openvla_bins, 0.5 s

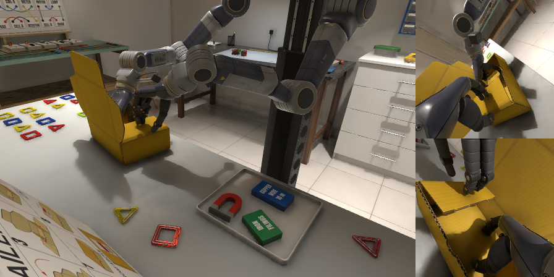R -274 -15 850, -2 89 46, -37 42 -83, 63, tips 14 5 124, 24 84 125, 7 82 124, -10 41 65, -21 39 58. L -168 -42 737, -36 88 30, 77 46 -45, 38, tips 15 -20 124, 23 -73 126, 6 -73 126, -10 -40 66, -21 -39 60. Base. Camera 1209, 3 -88 -47

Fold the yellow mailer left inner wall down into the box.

128 128 128 128 128 128 162 128 128 128 128 128 128 128 128 128 128 128 128 128 128 128 127 154 143 96 167 101 102 128 128 128 128 128 128 128 128 128 128 128 128 128 128 128 128 128 128
